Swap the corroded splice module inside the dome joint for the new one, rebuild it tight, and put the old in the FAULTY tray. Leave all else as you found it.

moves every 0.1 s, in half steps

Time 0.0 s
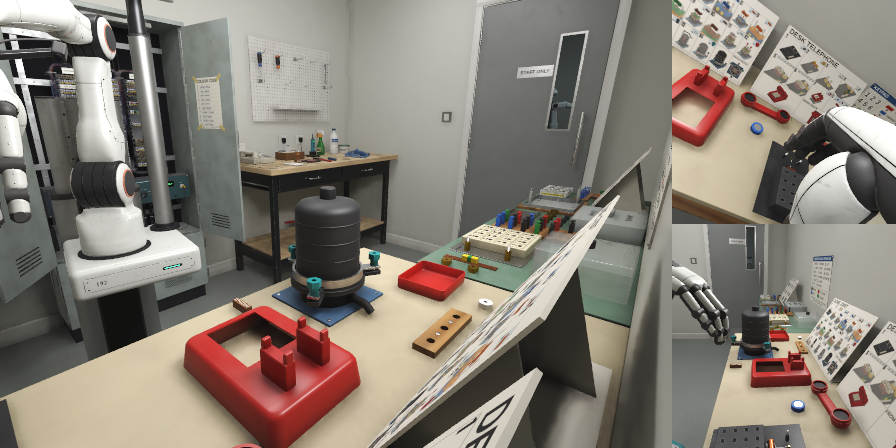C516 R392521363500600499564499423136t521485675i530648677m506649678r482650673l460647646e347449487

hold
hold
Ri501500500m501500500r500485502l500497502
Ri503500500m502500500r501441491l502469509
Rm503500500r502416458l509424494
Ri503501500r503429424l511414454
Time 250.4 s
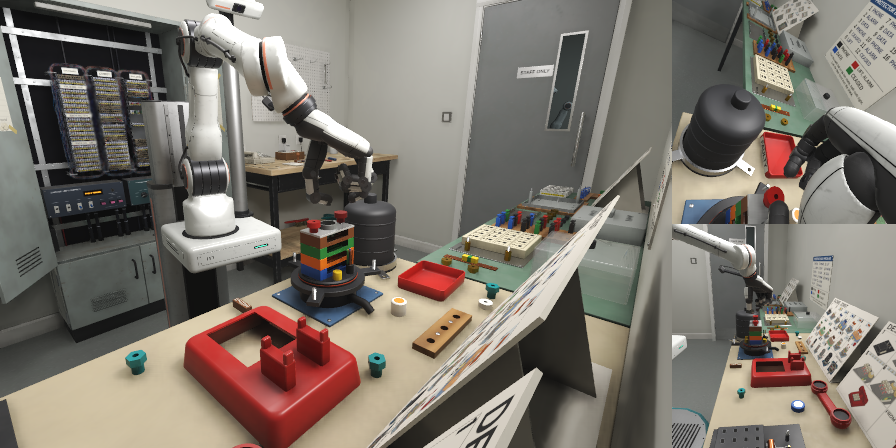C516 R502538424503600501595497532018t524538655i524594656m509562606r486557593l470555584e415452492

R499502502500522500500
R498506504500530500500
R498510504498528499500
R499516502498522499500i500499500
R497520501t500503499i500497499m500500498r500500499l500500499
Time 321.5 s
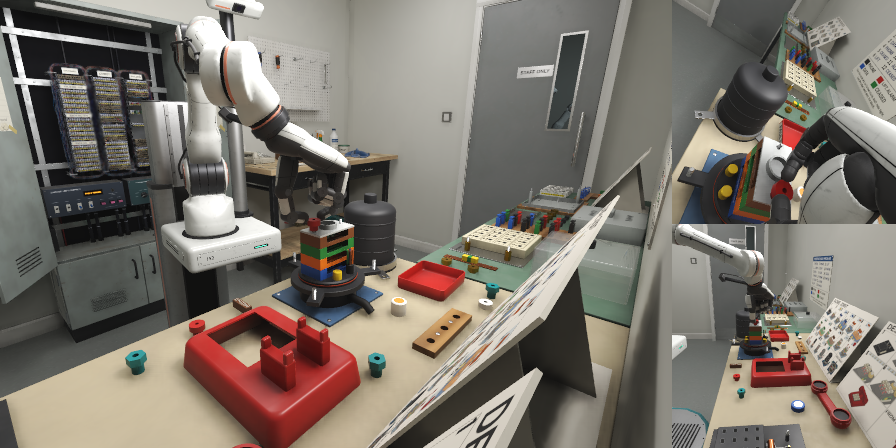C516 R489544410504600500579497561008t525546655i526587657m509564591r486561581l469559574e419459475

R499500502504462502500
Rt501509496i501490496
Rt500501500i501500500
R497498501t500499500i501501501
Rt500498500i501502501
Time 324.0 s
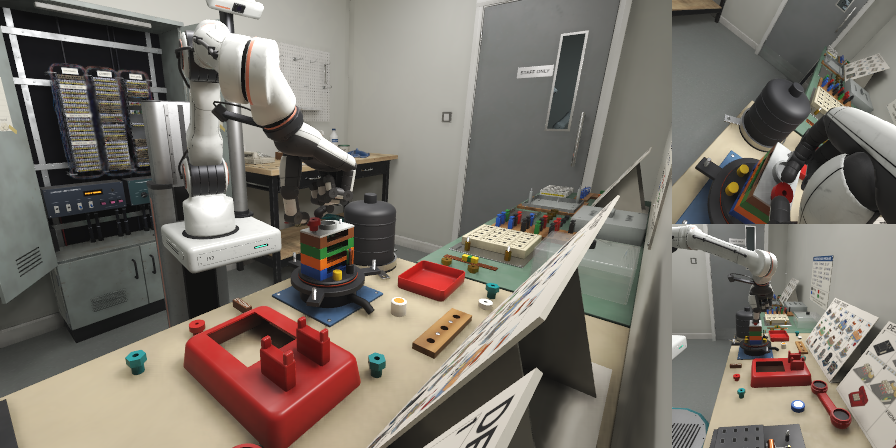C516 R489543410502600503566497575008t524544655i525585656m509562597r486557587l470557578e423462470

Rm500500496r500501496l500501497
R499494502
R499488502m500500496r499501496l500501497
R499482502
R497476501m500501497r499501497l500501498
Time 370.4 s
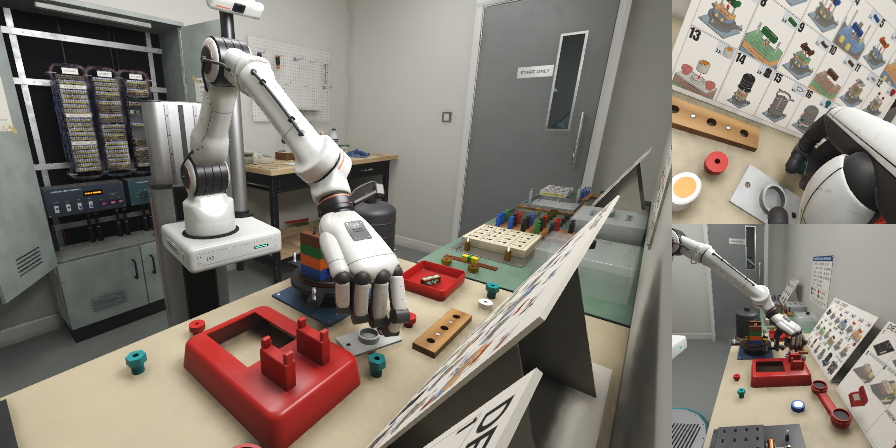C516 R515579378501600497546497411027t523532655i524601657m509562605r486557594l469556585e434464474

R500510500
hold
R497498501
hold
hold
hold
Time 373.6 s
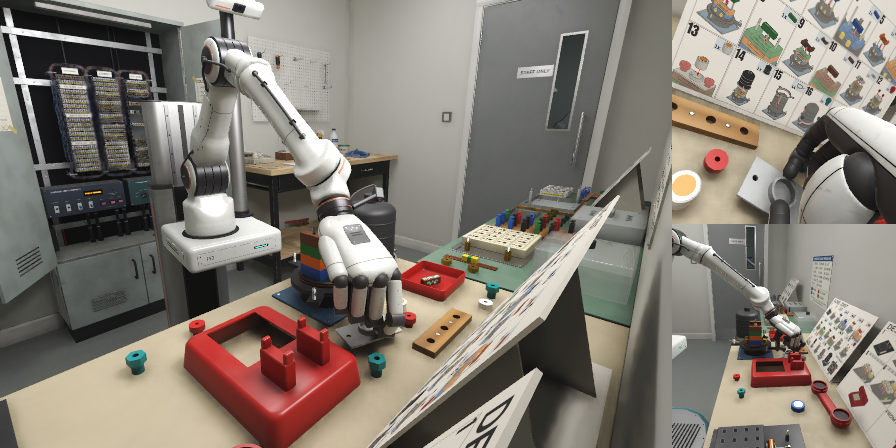C516 R514580377502600496545496411016t524540654i524591656m509563592r486559582l469558575e435465474

R499484502500498500500
R499468502
R496450503500496500500r500501499l501501499
R494444506500494500500
R491428516500492500500
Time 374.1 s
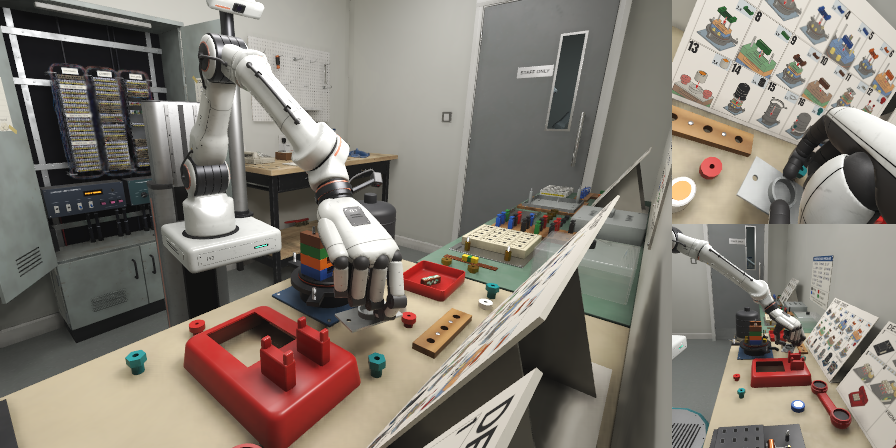C516 R514571378502600496548496412016t524540654i524591656m509563592r486560582l469559574e432462477

R488416526502488501500
R482410538502486501500
R476418548503484499500t501504499i501495498m500500499r500501499l500500499
R469424561501482498500t501505499i501494498m500501498r500501498
R465430568502482501500t501506498
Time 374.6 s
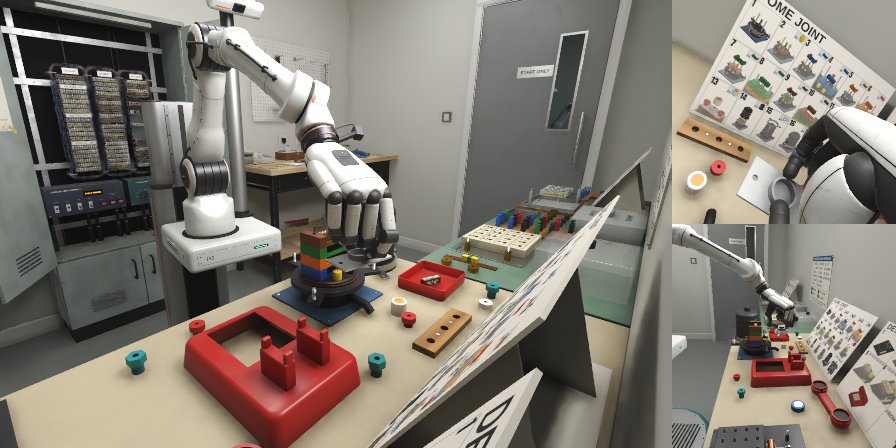C516 R509549389503600496559495420016t524539655i525591656m509563591r486561581l469559573e420453490

R462440577502482501500t500507497i501493497l500500499
R462450579502482501500t500508497m500500499
R458460582504484500500i501492497
R461472577504488500500t501509497i502491497
R466490566504492502500
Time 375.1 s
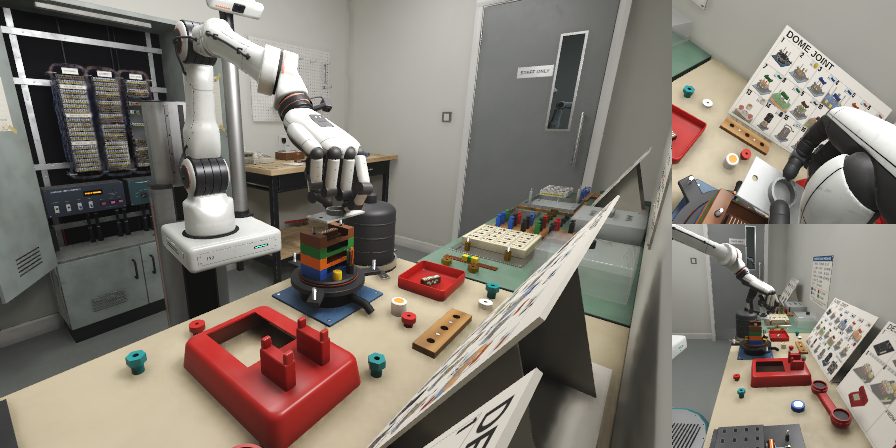C516 R499537410503600496571495429016t524539655i525591657m509564589r486561580l469559572e405448508

R475506550504494502500
R486522529504496502500
R494530511t501508498i501493497
R497522501t501507498
Rt501505498i500496498
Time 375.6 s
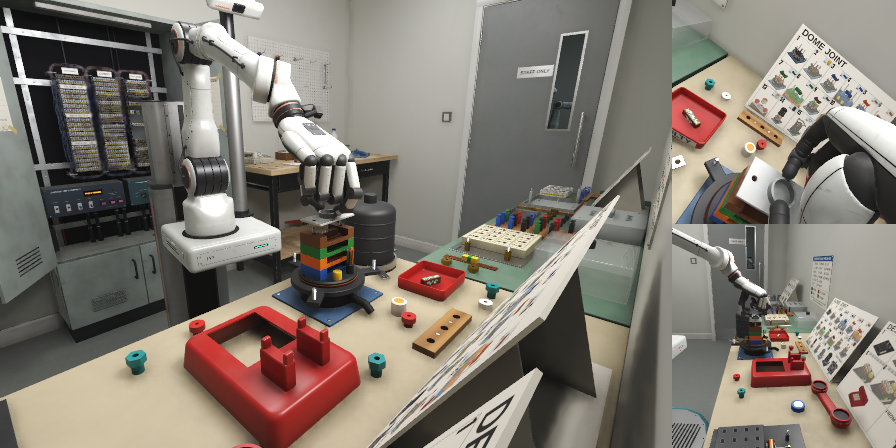C516 R496541417502600497573496431016t524540655i525590657m509564589r486561580l469559572e401448512

Rm500500501
Rr500500501l501500501
Rm500499502
R500500500500498500500t500504499
R500502500
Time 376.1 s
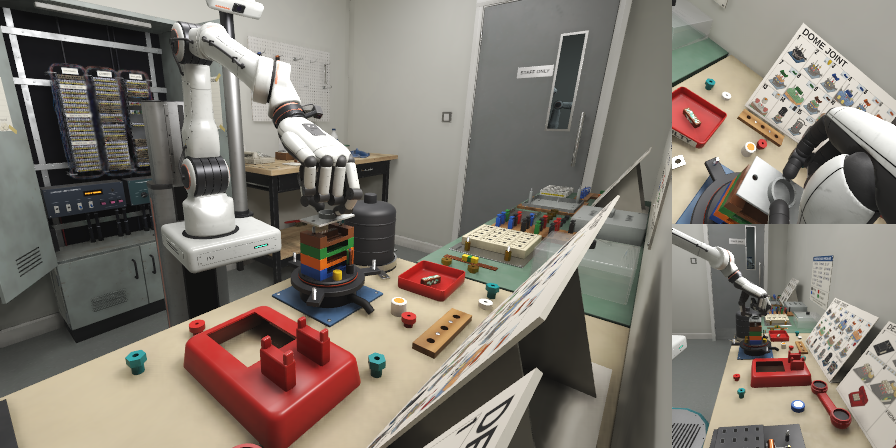C516 R496541417502600498573497432016t524540655i524591657m509563591r486561581l469559573e402448512

R498506499
R497508501
R497510501
R499510502
hold
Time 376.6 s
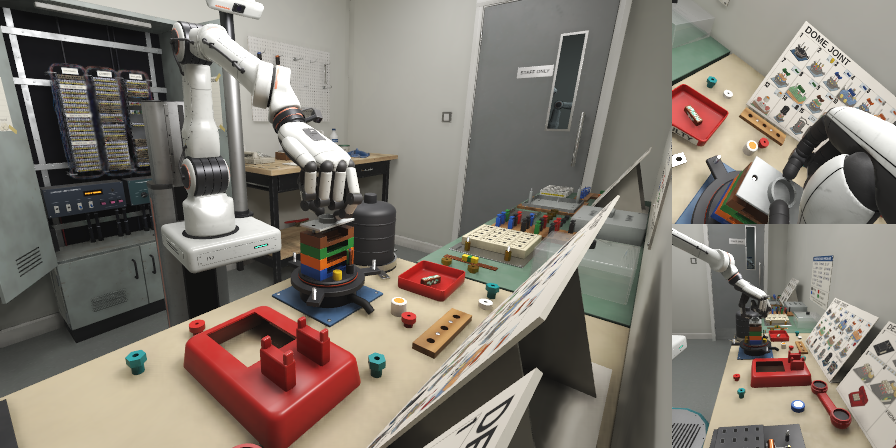C516 R496544417502600497573497432016t524539655i525591657m509563591r486561581l469559573e402448511

R497502501
hold
hold
R500504500
R500510500
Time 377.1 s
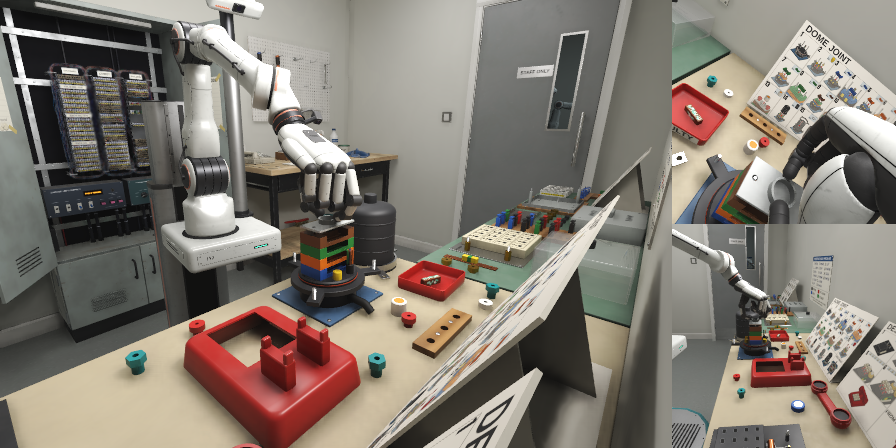C516 R496545417502600497573497432016t524539655i525591657m509563591r486561581l469559573e402448511

R499512502
R497508501
R497504501
hold
hold
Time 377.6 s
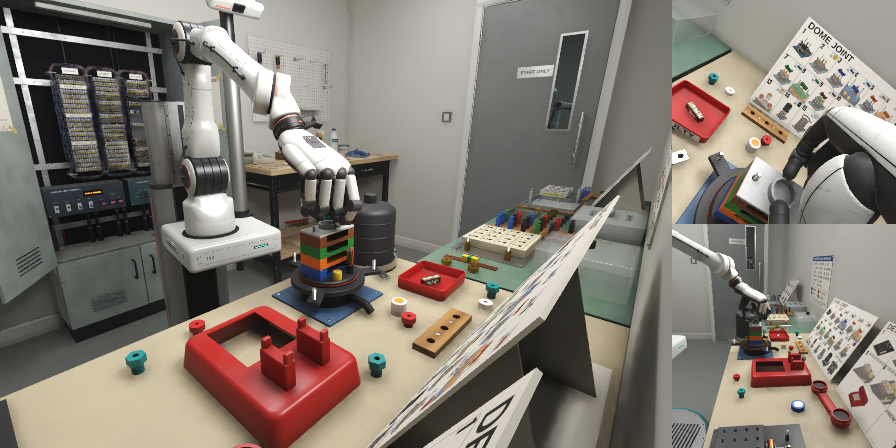C516 R496547417502600498573497432016t524539655i524591657m509563591r486561581l469559573e403448510

Rt500503499i500497499
Rt500501500i500499500
Rt500499500i500501500
Rt500498500i500502500
Rt500497500i500503500
Rt500497500i500503500
Rt499494500i499507500m500499506r500500504l500500503
Rt500496500m500499510r500500506l501497507
Rt500498500m500499510r500499506l500498504
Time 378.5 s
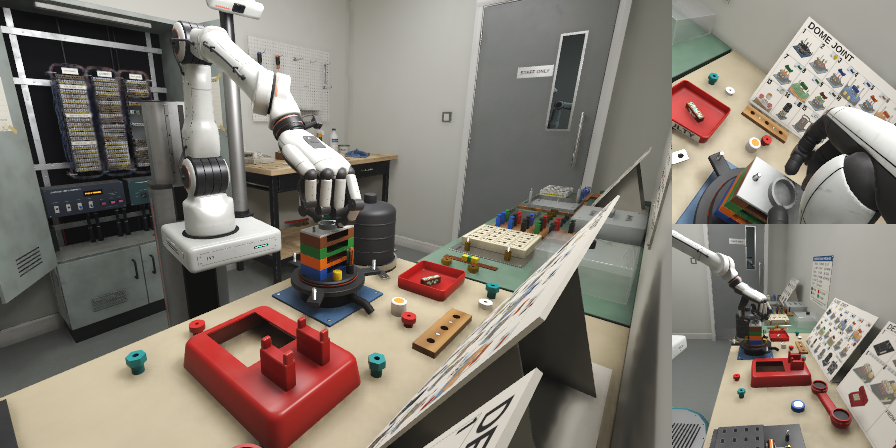C516 R496547417502600498573497432026t523533655i524599657m509562599r486560586l469557578e403448510

Rm500500508r499500505l501497505
Rr500496506l501498504
Rr500497505
R498496499m500500501r500498504l501500503
R498478499
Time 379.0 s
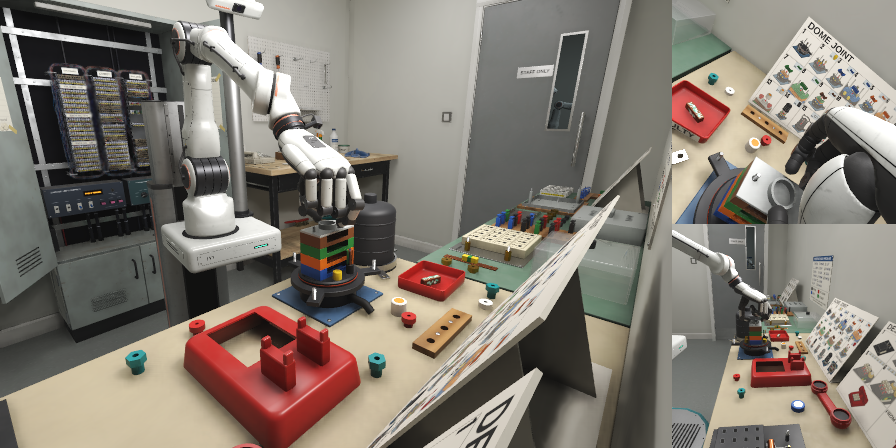C516 R496546417502600498573497432026t524533655i523599657m509562605r486557593l470555583e403448510

R501458498500498500500t500503500i500497500l500501502
R514446492500490500500t500504499i500497499l500501500
R528450481500482500500t500503500l500500501
R550472463500468500500t500503499i500498499l501500500
R566494449501456498500t500501500i500500501
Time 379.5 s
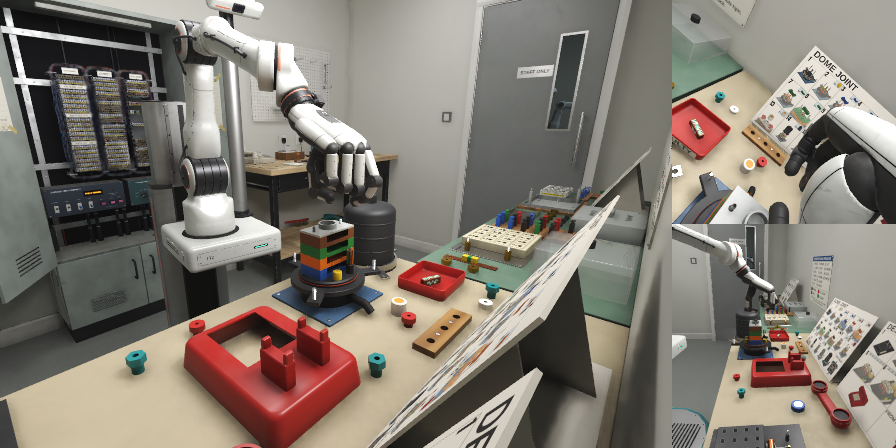C516 R502536413502600497582497443021t524537655i524596656m509562605r486557594l470555585e406449506

R569520449501450498500t500501499i500498499r500500499
R565538451502446496500t500499500i500501500r500500501
R558554456502444496500
R551562460500440496500i500501501
R549570465500440496500
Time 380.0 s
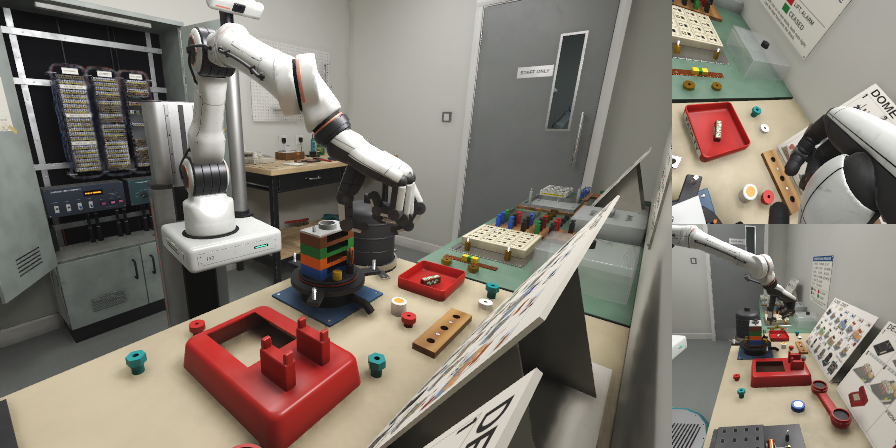C516 R520547400502600499600498492021t524537654i524597656m509562605r486557594l470556584e425459479

R541574470502444496500
R538576473502444496500
R535578473501448498500
R531580476501456498500
R528574481501464498500
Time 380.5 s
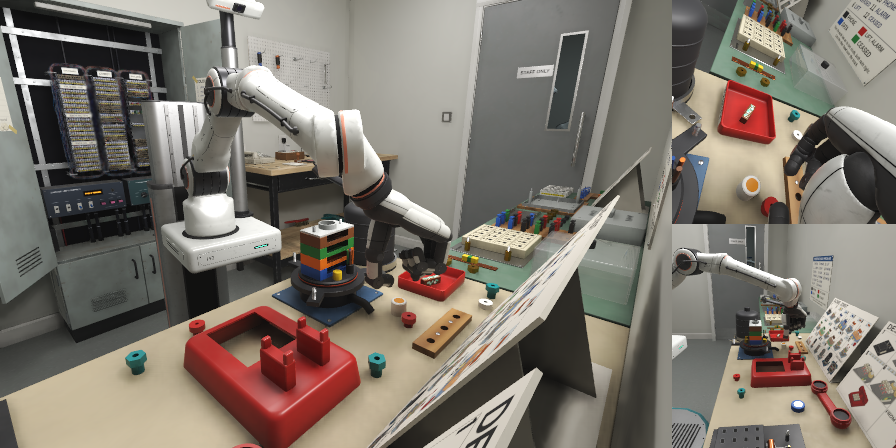C516 R531570392503600502590497544021t524537654i524597657m509562605r486557594l470556584e441483455

R523562483499474497500
R512536491499486497500
hold
hold
R499496502
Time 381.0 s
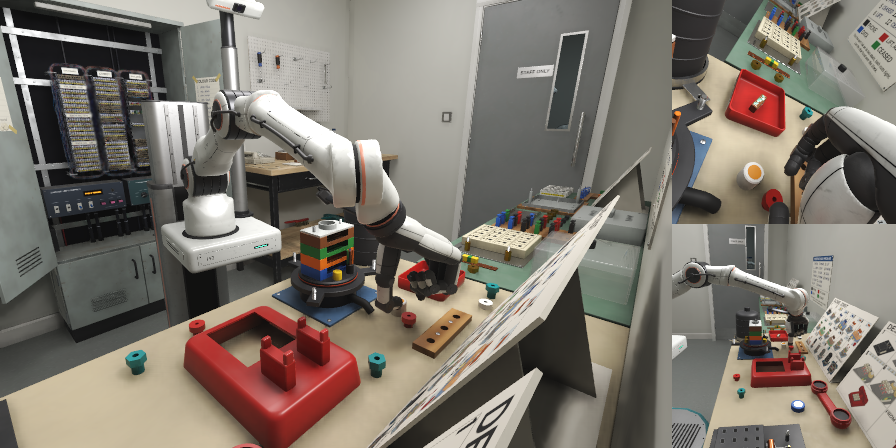C516 R533576390503600502585496552021t524537654i524597657m509562605r486557594l470556584e446494449

hold
R500504500
R498518499500502500500
R498528499500504500500
R498526499
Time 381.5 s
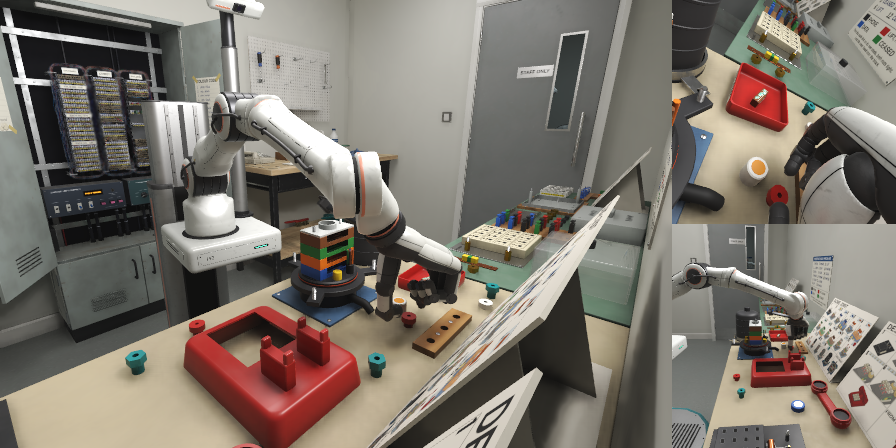C516 R534581390503600502586496551021t524537654i524597657m509562605r486557594l470556584e446496449

R498518499t500505500i500495500
R497508501
R497502501500500500500i501495500
Ri501495500
Ri501495500
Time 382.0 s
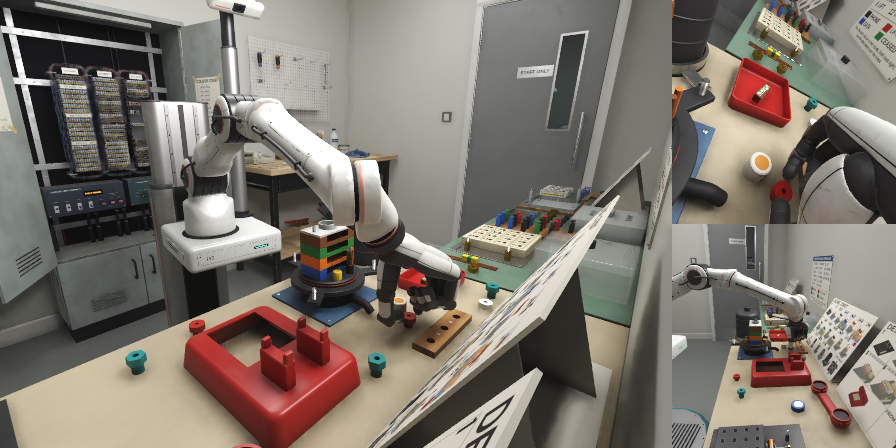C516 R534583389503600502586496551012t524542654i525590657m509562605r486557594l470556584e447497448

Rt500502500i500495500
Rt500503500i500495500
Rt500504500i500495500
Rt501504500i501495500
Rt501501499i501497498r500500499
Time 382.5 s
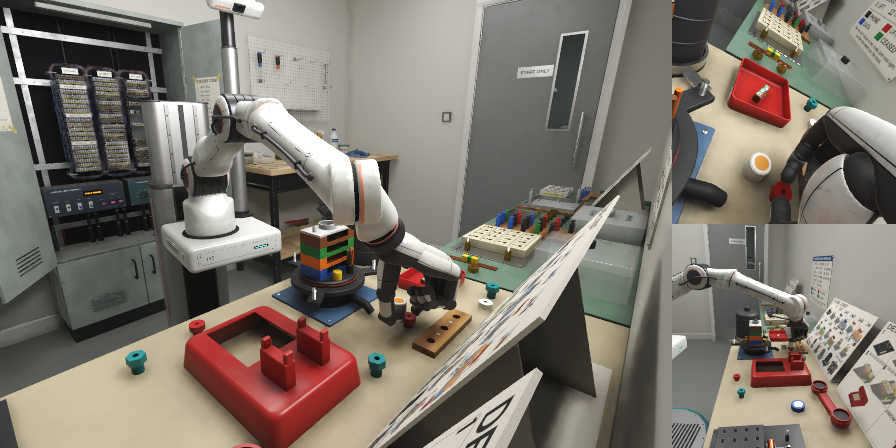C516 R534583389503600502586496551008t524544655i525585658m509562605r486557594l470556584e447496449

Rt501503498i501496497m500500497r500500497l500500498
Rt501505498i501495497m500500496r500500496l500500497
Rt500506498i500495498m500500495r500500496l500500496
Rt501507498i501494498m500500495r500500496l501501496
R499498502i501493498m500500496r500500496l501501496
